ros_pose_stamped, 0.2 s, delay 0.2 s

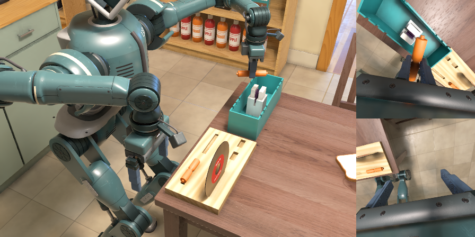R 388 -357 299, 0 0 -100, 0 -100 0, 110. L 423 281 207, 1 0 -100, 46 -89 1, 21. Base. Camera 728 -871 929, -36 69 -62, 89 46 -1
right_pose: {position: {x: 0.3885, y: -0.3575, z: 0.2987}, orientation: {x: -1.000, y: 0.000, z: 0.000, w: 0.000}}
right_gripper: {position: 0.1100}
left_pose: {position: {x: 0.4232, y: 0.2813, z: 0.2073}, orientation: {x: 0.972, y: 0.236, z: 0.003, w: 0.002}}
left_gripper: {position: 0.0207}
base: {forward: 0.0000, left: 0.0000, turn_left: 0.000}

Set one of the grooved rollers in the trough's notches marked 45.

right_pose: {position: {x: 0.3884, y: -0.3574, z: 0.2986}, orientation: {x: -1.000, y: 0.000, z: 0.000, w: 0.000}}
left_pose: {position: {x: 0.4455, y: 0.3672, z: 0.1708}, orientation: {x: 1.000, y: 0.023, z: 0.003, w: 0.000}}
left_gripper: {position: 0.0149}
